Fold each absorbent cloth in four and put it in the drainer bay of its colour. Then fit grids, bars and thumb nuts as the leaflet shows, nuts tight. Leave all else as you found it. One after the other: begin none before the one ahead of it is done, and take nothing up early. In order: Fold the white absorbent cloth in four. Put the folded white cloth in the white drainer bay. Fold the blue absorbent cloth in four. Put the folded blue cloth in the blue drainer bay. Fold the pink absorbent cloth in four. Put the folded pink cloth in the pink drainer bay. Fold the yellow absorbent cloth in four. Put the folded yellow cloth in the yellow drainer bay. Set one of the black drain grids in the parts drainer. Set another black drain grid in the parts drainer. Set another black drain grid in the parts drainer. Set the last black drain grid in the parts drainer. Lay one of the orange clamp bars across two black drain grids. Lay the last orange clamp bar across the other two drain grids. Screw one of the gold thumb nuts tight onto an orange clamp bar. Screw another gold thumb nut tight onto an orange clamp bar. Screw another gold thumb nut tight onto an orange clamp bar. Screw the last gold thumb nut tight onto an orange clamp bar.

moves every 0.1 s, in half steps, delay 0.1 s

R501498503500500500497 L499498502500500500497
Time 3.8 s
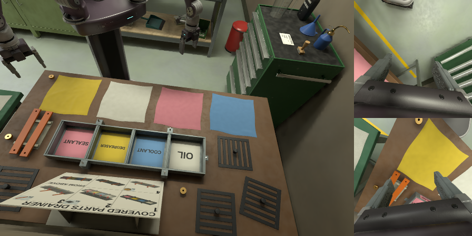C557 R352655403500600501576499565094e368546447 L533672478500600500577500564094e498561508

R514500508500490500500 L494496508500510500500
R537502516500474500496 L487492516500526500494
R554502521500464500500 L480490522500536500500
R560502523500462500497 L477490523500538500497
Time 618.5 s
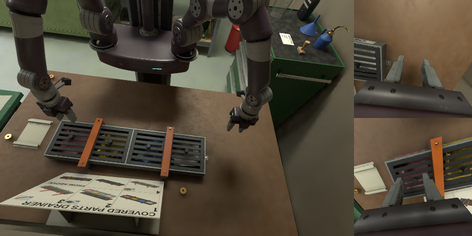C557 R395670350501600500599499484046e410558391 L579671345500600500600500490042e553558381

R383508497498498502503
R379512498500498504500
R381514497500496504500
R385514497500496502496
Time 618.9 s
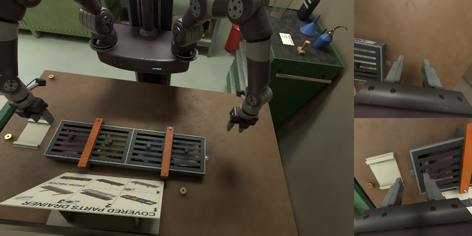C557 R371672349501600500599499486049e397564389 L579671345500600500600500490042e553558381

R389516497
R395518496
R403520495498498504500
R415520496
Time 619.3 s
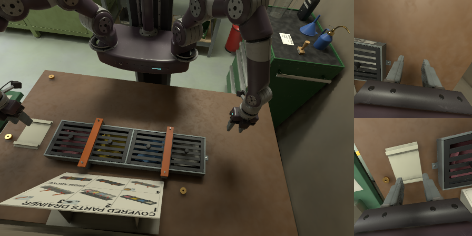C557 R350676347501600500599499487045e384574388 L579670345500600500600500490042e553558381

R427520497500498502500
R438520498500498502500
R443522497
R449526497
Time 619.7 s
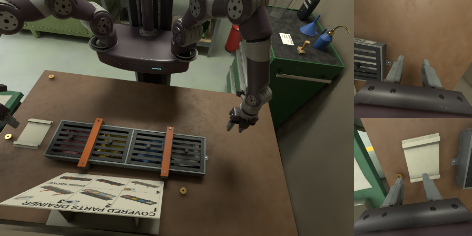C557 R336681346501600501599499489045e376583387 L579670345500600500600500490042e553558381

R454528498498498502503
R460530498
R464532497498498502496
R470534497
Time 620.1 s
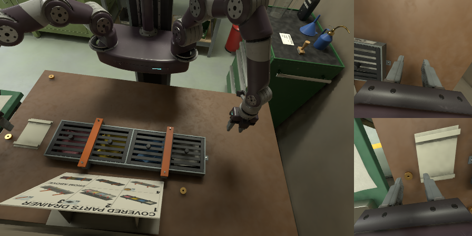C557 R328688346500600500600500490048e371594386 L579670345500600500600500490042e553558381

R478532498
R490520499500500500506
hold
R500498502
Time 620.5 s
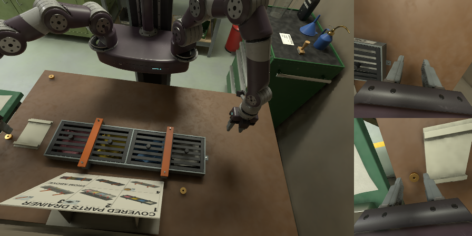C557 R325693345500600500600500490044e369601385 L578670345500600500600500490042e553558381

hold
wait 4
R504498502
hold
R504498500
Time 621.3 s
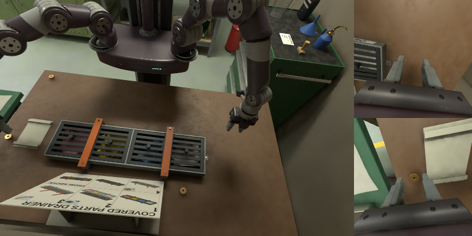C557 R325693345500600500600500490044e370600386 L578670345500600500600500490042e553558381

hold
R502498502
R500498502500500500503
R500508498e497506494 Le500502498
